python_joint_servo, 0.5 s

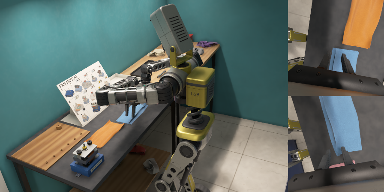R joints 63 47 -75 124 -104 81 -15, 346 -104 58, 1 25 -97, 100 -3 0, 34. L joints 85 24 -99 114 82 -97 0, 343 92 59, 0 26 -97, 100 -2 0, 34. Torso joints 428. Base. Camera -476 1312 970, 44 -76 -47, -88 -47 -7
right.servo_j([1.098, 0.822, -1.306, 2.164, -1.817, 1.422, -0.262])
right.gripper.move(0.034)
left.servo_j([1.488, 0.412, -1.733, 1.990, 1.425, -1.684, 0.000])
left.gripper.move(0.034)
torso.move(0.428)
base.move(0.000, 0.000, 0.000)

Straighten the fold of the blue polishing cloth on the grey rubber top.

right.servo_j([1.052, 0.820, -1.335, 2.124, -1.871, 1.376, -0.297])
left.servo_j([1.441, 0.399, -1.770, 1.960, 1.365, -1.648, -0.003])
